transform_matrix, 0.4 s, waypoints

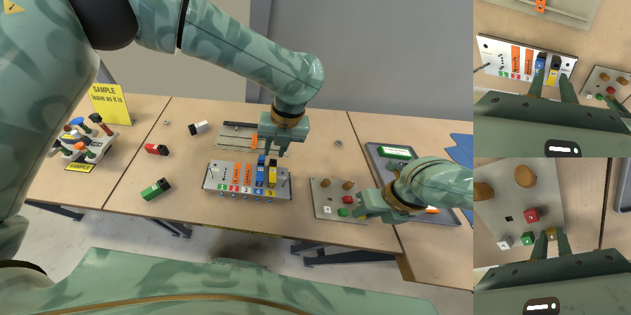R 329 -332 32, 0 0 -100, 0 -100 0, 19. L 441 -62 139, 0 0 -100, -1 -100 0, 30. Base. Camera 155 9 497, 57 7 -82, 13 -99 0
right matrix: 1.000 -0.001 0.000 0.329 -0.001 -1.000 0.001 -0.332 0.000 -0.001 -1.000 0.032; gripper: 0.019
left matrix: 1.000 -0.007 0.002 0.441 -0.007 -1.000 0.003 -0.062 0.002 -0.003 -1.000 0.139; gripper: 0.030
base: 0.000 0.000 0.000

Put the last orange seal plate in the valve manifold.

right matrix: 1.000 -0.002 -0.001 0.329 -0.002 -1.000 0.001 -0.332 -0.001 -0.001 -1.000 0.031; gripper: 0.000
left matrix: 0.999 -0.034 0.004 0.579 -0.034 -0.999 0.005 -0.012 0.003 -0.005 -1.000 0.083; gripper: 0.033
